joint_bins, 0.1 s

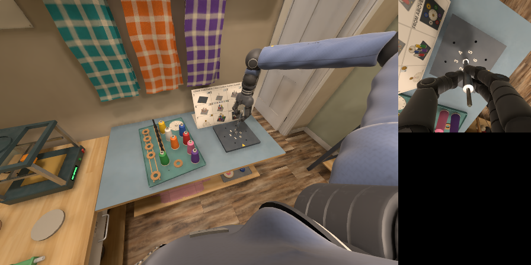R joints 116 62 -126 106 -74 7 -72, 694 -502 185, 0 0 -100, -92 -40 0, 0, tips 0 -12 175, 15 8 176, -15 14 177. Torso joints 778. Base. Camera 133 -35 764, 65 -21 -73, -31 -95 0

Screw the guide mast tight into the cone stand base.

125 128 131 128 126 127 166 0 128 128 128 128 128 128 128 128 128 128 128 128 128
